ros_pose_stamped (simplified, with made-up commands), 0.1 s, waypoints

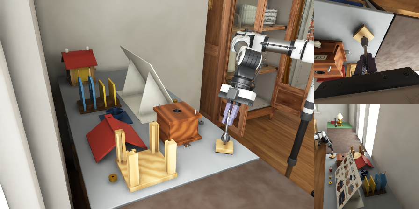R 745 113 877, 37 24 -90, -54 84 0, 10. Base. Camera 1151 784 1288, -20 -88 -42, -97 22 0
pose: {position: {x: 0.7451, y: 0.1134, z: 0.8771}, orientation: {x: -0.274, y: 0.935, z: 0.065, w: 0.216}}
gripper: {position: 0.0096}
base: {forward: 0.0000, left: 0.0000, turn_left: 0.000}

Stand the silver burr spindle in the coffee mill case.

pose: {position: {x: 0.7451, y: 0.1134, z: 0.8903}, orientation: {x: -0.274, y: 0.935, z: 0.065, w: 0.217}}
gripper: {position: 0.0002}
